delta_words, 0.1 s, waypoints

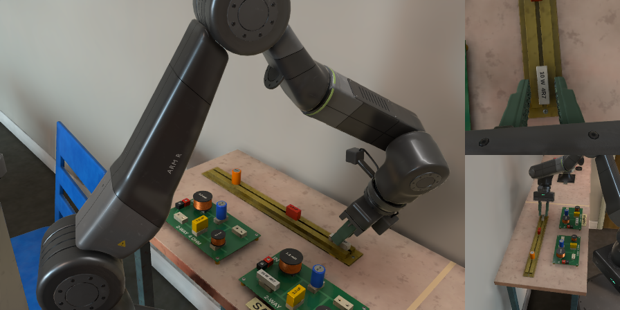R 236 519 654, -30 90 33, 73 -1 68, 26. Camera 563, 2 47 88, 100 -4 0

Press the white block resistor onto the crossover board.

R left 3 down 8 away 3 tipnear 1 cw 1 close 26
